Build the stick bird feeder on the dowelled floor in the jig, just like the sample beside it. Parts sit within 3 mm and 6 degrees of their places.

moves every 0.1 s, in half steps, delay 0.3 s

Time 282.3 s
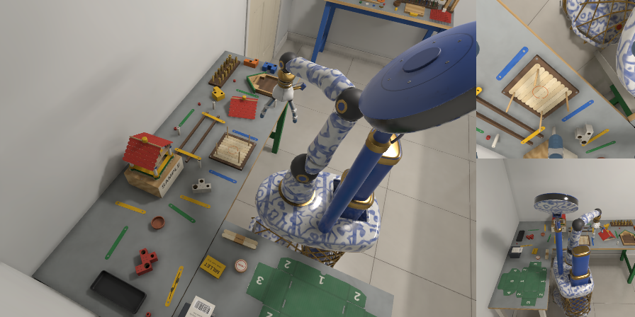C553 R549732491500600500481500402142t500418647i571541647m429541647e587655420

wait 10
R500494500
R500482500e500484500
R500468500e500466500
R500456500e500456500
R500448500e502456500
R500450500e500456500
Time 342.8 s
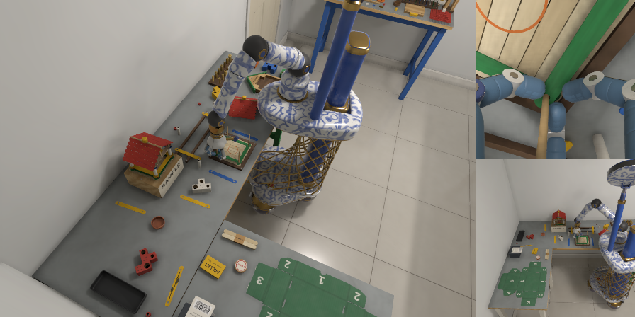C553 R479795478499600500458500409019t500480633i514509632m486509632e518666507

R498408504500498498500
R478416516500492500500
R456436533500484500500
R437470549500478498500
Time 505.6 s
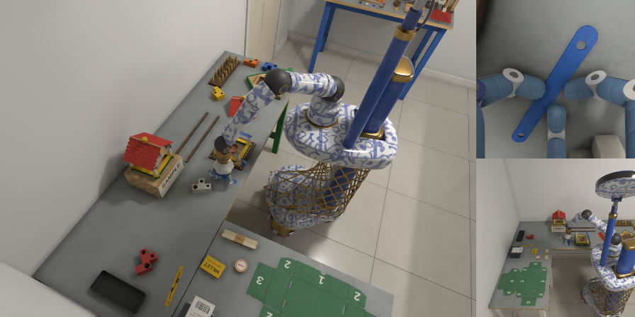C553 R488799446500600500456500410020t500480633i514509633m486509633e537676470

R502502500
R502496500m501498499
R502488500
R500472500
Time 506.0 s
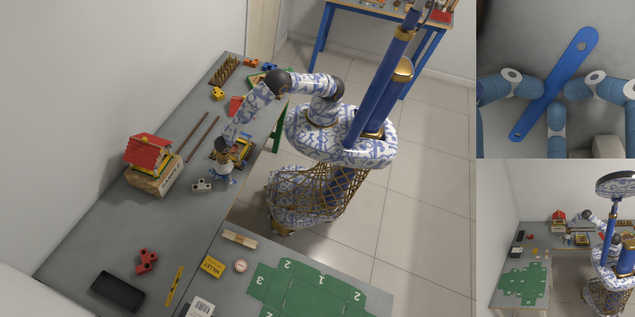C553 R488799446500600500456500410018t500480632i514509632m488508632e537676470

R500454500
R502430502
R502412508
R506410528
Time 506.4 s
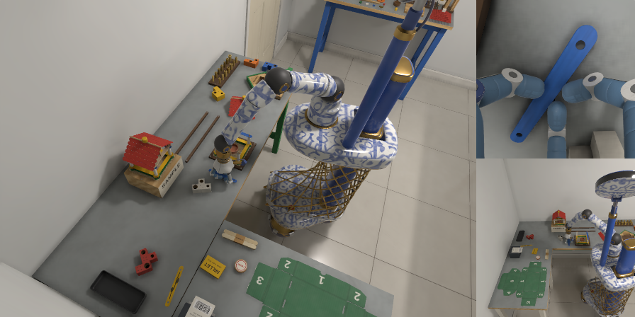C553 R488796446500600500456500410017t500480633i512508632m488508632e538674471

R513422550500498500500
R517438572
R521456586
R523468592e527456544
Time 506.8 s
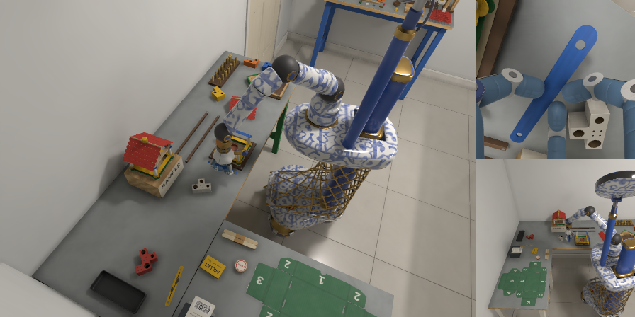C553 R489778450500600500456500410017t500480633i512508632m488508632e545659478

R521478590502498498500
R517498566
R509516542
R504516520
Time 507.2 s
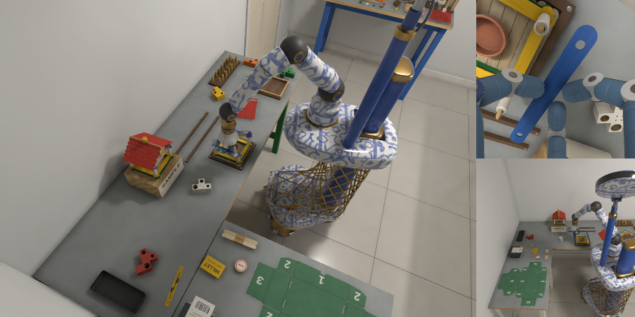C553 R493769465500600499456499410017t500480633i512508632m488508632e550651485

hold
hold
hold
R494504488
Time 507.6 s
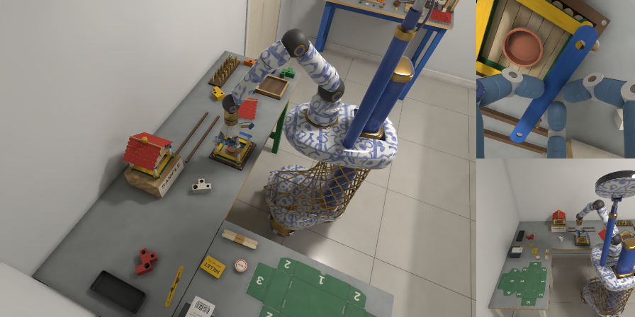C553 R496771476500600500457500410017t500480633i512508632m488508632e550649490

R488506476
R488508474
R492508482498500500500
R496510492
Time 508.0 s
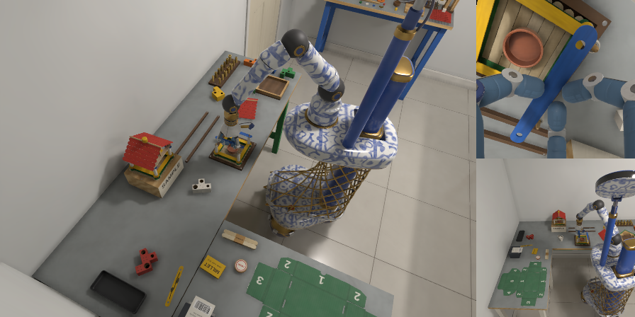C553 R495771475500600500457500410017t500480633i512508632m488508632e550650489

R498510498
R500512500
R500514500
R500516500
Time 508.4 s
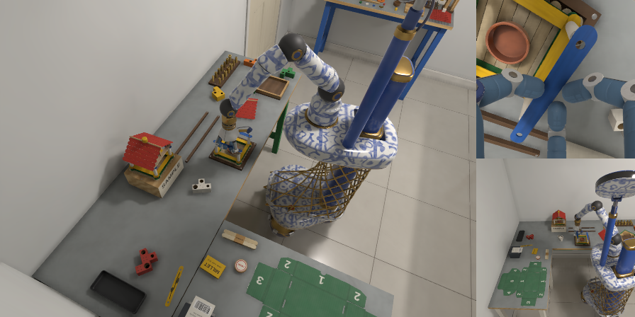C553 R493773471501600499457500410017t500480633i512508632m488508632e548652487

R500516500
R500510500
hold
hold
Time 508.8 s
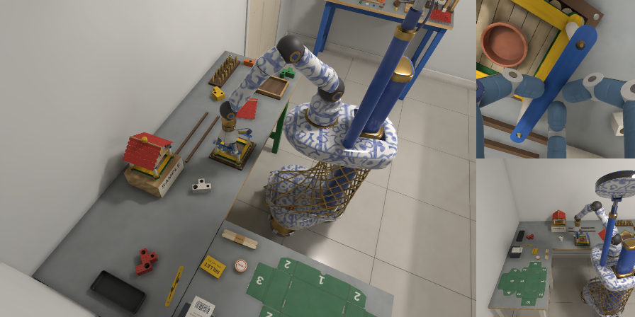C553 R493776471501600499457500410017t500480633i512508632m488508632e546654487

Rt500503499i499498499
R500498500t500501500i500499500m500499500
R500496500t500499500i501500500m499500500
R500492502t500498500i501501500m499501500
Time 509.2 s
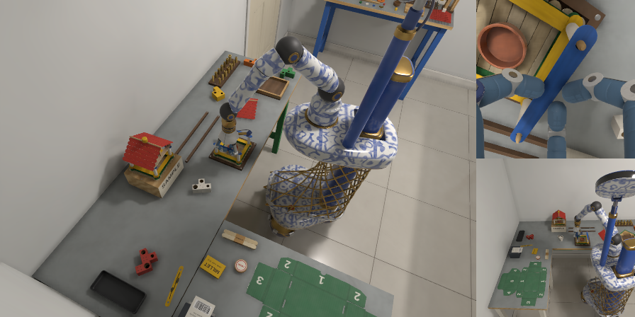C553 R493777471501600499457500410017t500480633i512508632m488508632e545654487

R502476504500504500500t500497500i502502500m498502500
R504456510500512500500t500494499i507504500m492504500
R509446536502528500500t500493499i511505500m489505500
R513452566502542498500t500495500i509504501m491504501
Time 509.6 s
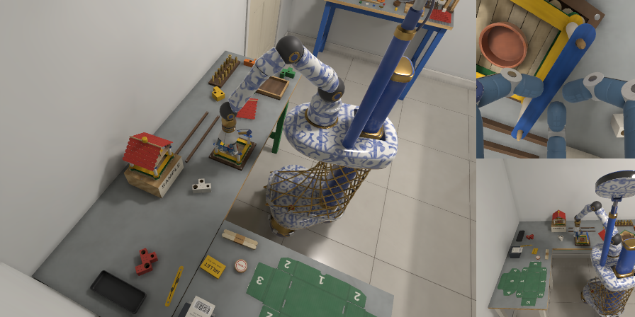C553 R493775471501600499456499410020t500478634i513509632m487509632e547653487

R515472590500552498500t500498500i506502501
R517492604500556500500
R520502608502556500500m499500500
R522504608502556498500m499500500
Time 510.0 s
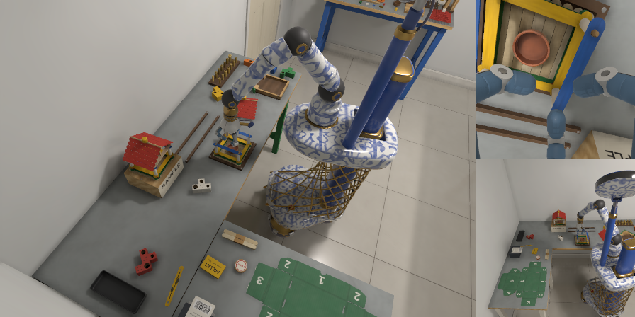C553 R496766483501600499433500426039t500471633i523514632m477514633e553646492

R522504608500556498500
R522504610500556500500
R520504610502556500500e500498526
R520504608502556500500e496502524
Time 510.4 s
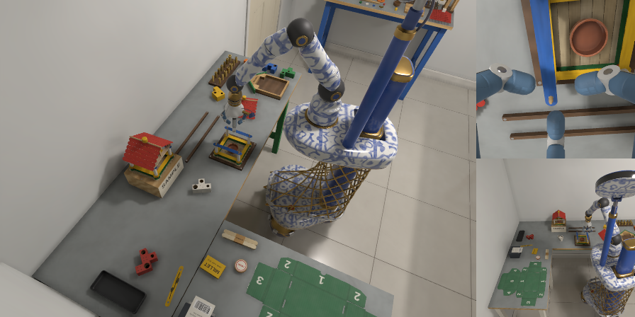C553 R500766503501600499411500455040t500472633i524514633m476514633e555644498

R519504606502556500500
R522502608502556500500
R522502610500556498500
R520504608500556500500
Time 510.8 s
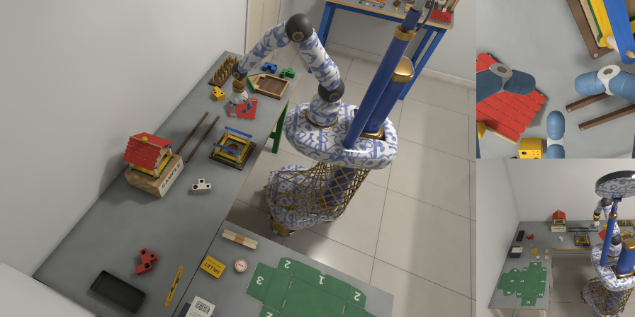C553 R505767529500600500400500500040t500472633i524514633m476514633e555644507

R520504608502556500500
R521504602502552500500
R515502584502542500500
R511502562502532500500
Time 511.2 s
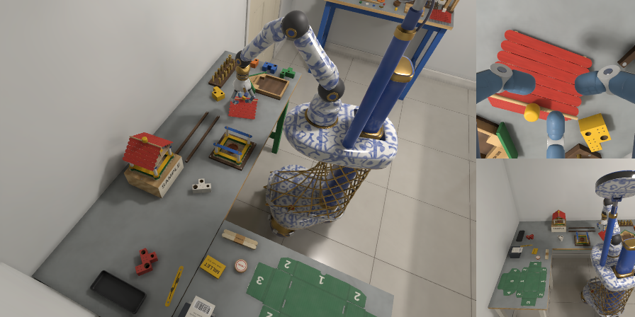C553 R510768553500600499409500541040t500472633i524514633m476514633e552646516

R506500532500518500500
R504500512
R500500502
hold
